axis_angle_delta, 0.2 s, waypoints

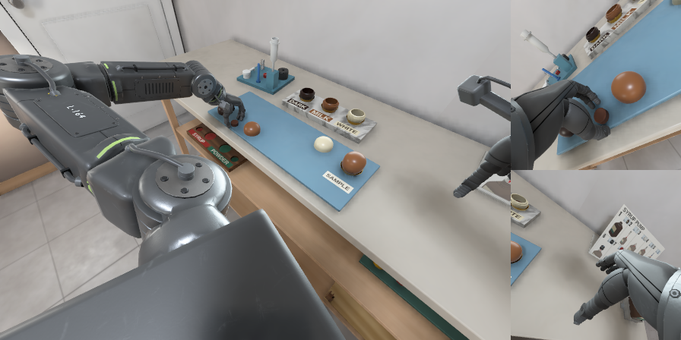R 468 74 206, 0 0 -100, 100 0 0, 81, tips 13 -10 103, 18 89 104, 3 90 105, -11 90 102, -24 88 86. L 291 601 25, 0 0 -100, -92 -39 0, 41, tips 12 -13 105, 20 -66 105, 5 -66 105, -8 -34 55, -18 -32 50. Base. Camera 88 70 444, 30 56 -77, 88 -47 0

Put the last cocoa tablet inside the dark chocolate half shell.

right position: -0.1 0.0 0.0; rotation: 0.72 -0.70 0.01 0.1
left position: 0.0 0.0 0.0; rotation: 0.16 -0.53 -0.83 0.8; gripper: 2.2; thumb: 0.0 -1.2 0.0; index: 0.0 1.1 0.0; middle: 0.0 1.1 0.0; ring: 0.0 0.0 0.0; little: 0.1 0.0 0.1
base: 0.0 -0.1 0.0
